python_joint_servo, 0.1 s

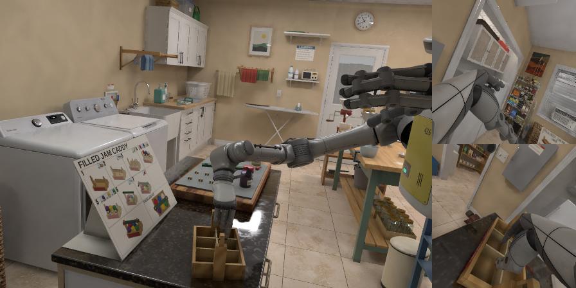R joints 61 18 -51 77 91 -69 -49, 630 110 993, -2 13 -99, -26 96 13, 23, tips 14 24 134, 16 78 136, 7 47 79, -11 43 71. L joints -6 59 75 136 -110 78 -104, 391 470 1434, 86 -37 -34, -49 -78 -40, 104, tips 9 10 133, 25 -112 135, 6 -113 135, -11 -113 131. Torso joints 839. Base. Camera 498 975 1465, 20 -95 -23, -97 -23 9
right.servo_j([1.073, 0.310, -0.895, 1.343, 1.584, -1.199, -0.858])
right.gripper.move(0.023)
right.move_thumb(0.014, 0.024, 0.134)
right.move_index(0.016, 0.078, 0.136)
right.move_middle(0.007, 0.047, 0.079)
right.move_ring(-0.011, 0.043, 0.071)
left.servo_j([-0.110, 1.026, 1.318, 2.371, -1.914, 1.363, -1.807])
left.gripper.move(0.104)
left.move_thumb(0.009, 0.010, 0.133)
left.move_index(0.025, -0.112, 0.135)
left.move_middle(0.006, -0.113, 0.135)
left.move_ring(-0.011, -0.113, 0.131)
torso.move(0.839)
base.move(0.000, 0.000, 0.000)

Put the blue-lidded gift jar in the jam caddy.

right.servo_j([1.130, 0.353, -0.879, 1.411, 1.619, -1.226, -0.784])
right.gripper.move(0.036)
right.move_thumb(0.013, 0.013, 0.134)
right.move_index(0.016, 0.088, 0.136)
right.move_middle(0.007, 0.047, 0.080)
left.servo_j([-0.110, 1.029, 1.319, 2.370, -1.913, 1.364, -1.805])
